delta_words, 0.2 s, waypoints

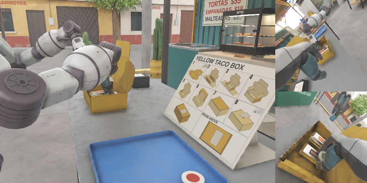R -137 320 1017, 20 98 8, -37 0 93, 37, tips 22 28 153, 30 83 155, 6 87 155. L -320 209 1268, 24 97 -2, -45 13 89, 49, tips 21 -24 153, 29 -93 155, 6 -94 154. Base. Camera 374, 0 28 96, 100 0 0

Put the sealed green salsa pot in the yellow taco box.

R down 2 tipaway 0 open 1t500499500i500500499m500501500 L away 1 tipaway 0 open 1t500500500i500500500m500501500 B500500500
